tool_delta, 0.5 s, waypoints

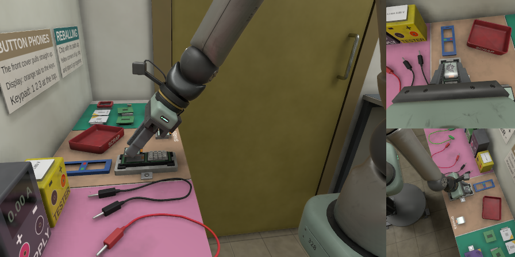R -122 252 460, -62 78 -10, -16 0 99, 32. Camera 302, 1 41 91, 100 -3 0

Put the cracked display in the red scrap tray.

R557593541500500500496
